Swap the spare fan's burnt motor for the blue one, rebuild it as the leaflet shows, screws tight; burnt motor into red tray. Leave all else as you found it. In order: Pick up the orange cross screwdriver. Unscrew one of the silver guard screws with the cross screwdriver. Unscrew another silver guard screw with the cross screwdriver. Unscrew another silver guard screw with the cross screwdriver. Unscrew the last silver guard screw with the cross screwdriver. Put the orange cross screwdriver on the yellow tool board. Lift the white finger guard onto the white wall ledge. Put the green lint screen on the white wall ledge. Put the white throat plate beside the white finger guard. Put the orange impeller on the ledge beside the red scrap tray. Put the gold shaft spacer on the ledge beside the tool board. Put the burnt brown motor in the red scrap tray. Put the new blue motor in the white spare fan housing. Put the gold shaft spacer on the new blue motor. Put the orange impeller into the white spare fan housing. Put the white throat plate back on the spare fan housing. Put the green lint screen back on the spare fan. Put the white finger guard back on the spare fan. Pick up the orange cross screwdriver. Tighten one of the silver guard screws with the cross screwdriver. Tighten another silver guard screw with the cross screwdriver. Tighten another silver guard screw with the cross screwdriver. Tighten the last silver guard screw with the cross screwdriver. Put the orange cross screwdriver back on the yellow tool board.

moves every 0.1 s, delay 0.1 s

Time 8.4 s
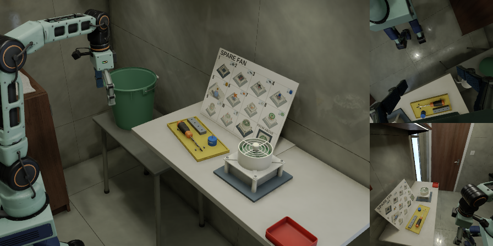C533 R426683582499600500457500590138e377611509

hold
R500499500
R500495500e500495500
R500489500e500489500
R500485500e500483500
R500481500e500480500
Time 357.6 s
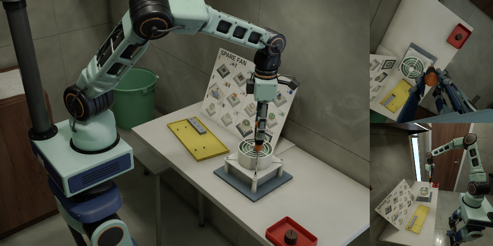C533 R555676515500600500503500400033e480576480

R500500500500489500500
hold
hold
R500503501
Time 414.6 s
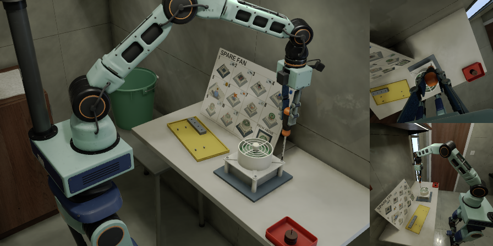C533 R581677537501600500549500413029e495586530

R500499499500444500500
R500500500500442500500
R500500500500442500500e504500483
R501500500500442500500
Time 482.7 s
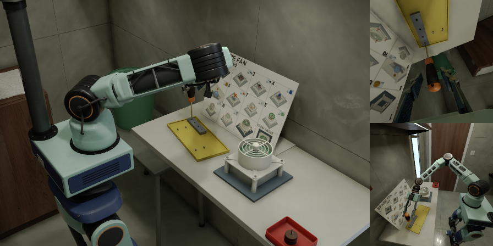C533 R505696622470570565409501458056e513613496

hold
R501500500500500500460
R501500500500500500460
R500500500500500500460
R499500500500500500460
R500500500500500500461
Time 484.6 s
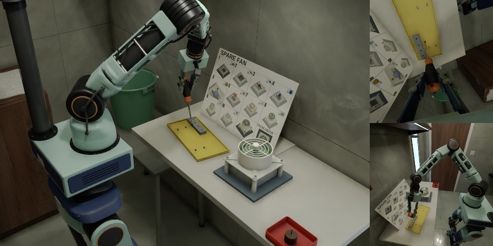C533 R498692616485594532410501457032e495584517

R497523493474500488500
R498526495475500487500e489516559
R498529495475500487500
R498530495475500487500
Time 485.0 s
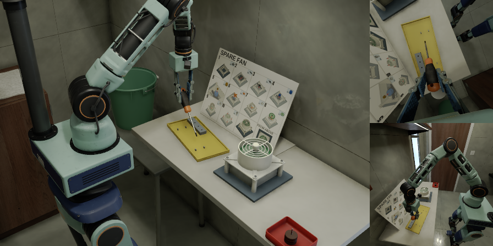C533 R496701612503600494410500456032e488584542

R498530495475500488500
R498531495475500488500
R498535495477499488500
R498538495481499490500
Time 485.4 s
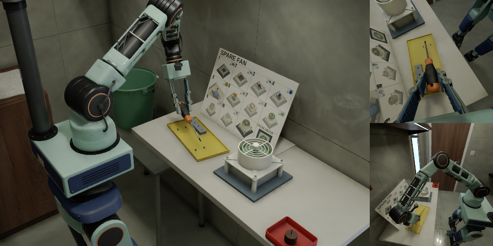C533 R495714610520588457410499457032e482601568

R499535497489499494500
R500529498496499498500
R500520499499500499500
R500511499
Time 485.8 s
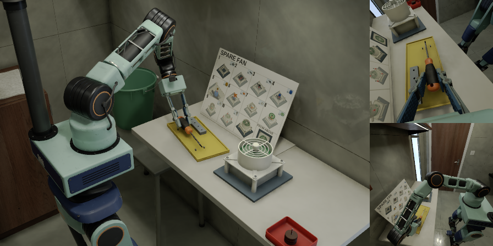C533 R495729609528576441410500456032e477619582

R499505500
hold
hold
hold
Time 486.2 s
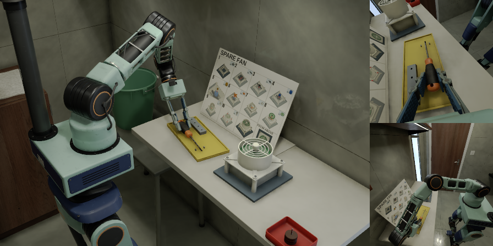C533 R495732609529576441410500456032e477621583

R500500500500500501514
hold
R500500500500500500500
hold
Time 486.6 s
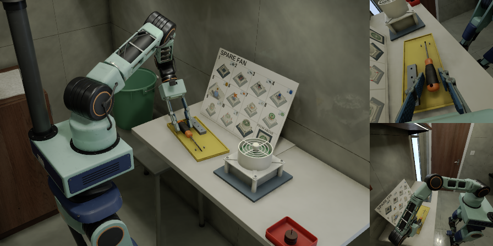C533 R495732609528576441410499456046e477621583

hold
hold
R500496500
R500488500
R500480500e502487494
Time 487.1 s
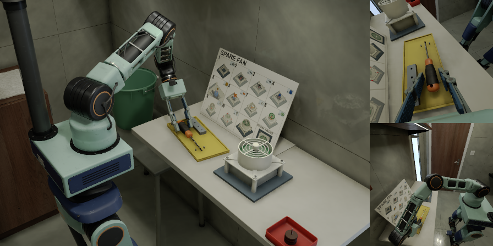C533 R495731609528576441410500456046e477621583

R500473500e502483492
R501477500
R500489500
R500498500
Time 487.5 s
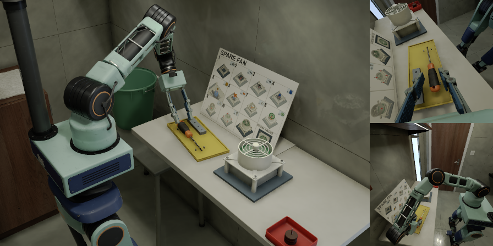C533 R495722609528576442410500456046e477614580

R500500500
hold
R498494498502500501540
R494482495506500503540
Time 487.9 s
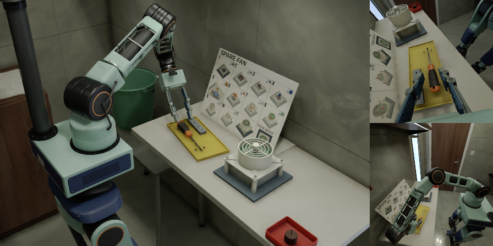C533 R495721609528576441410500456046e477614580

R489470492510500505540
R486462491515500508536
R486461491516500508500
R487465491514500507500e501458455
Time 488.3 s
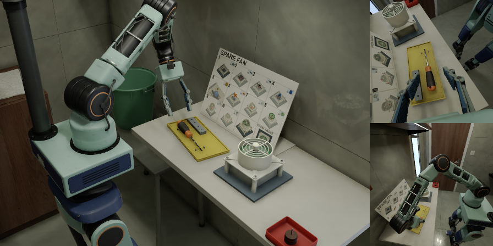C533 R491709606523586454410500456080e479596567

R489474493510500506500
R493485495505501504500
R496494498502501502500
hold
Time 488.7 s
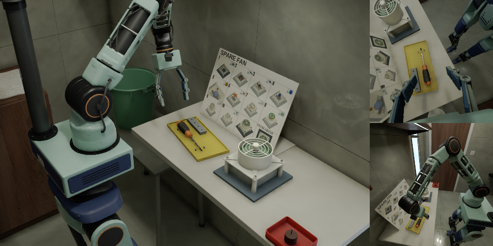C533 R486698602516594469410500456090e478582552

hold
hold
hold
hold
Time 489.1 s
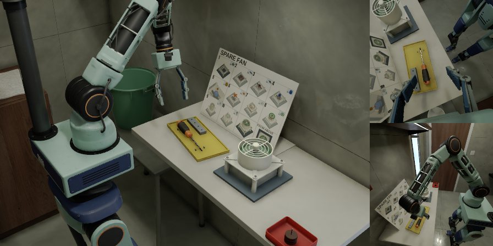C533 R486697603515594469410500456090e478581551

hold
hold
hold
hold
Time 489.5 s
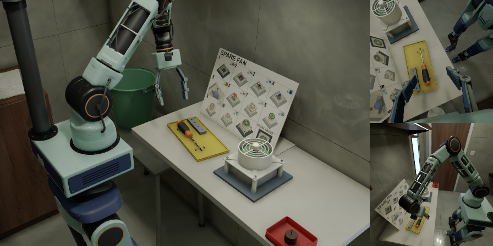C533 R486697603515594469410500456090e478581552

hold
hold
hold
hold
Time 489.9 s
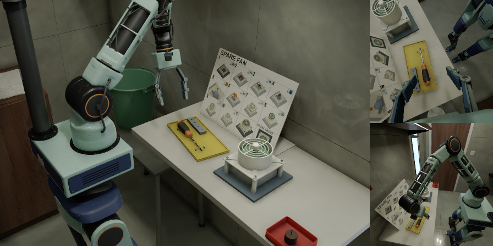C533 R486697603515594469410500456090e478581552

done
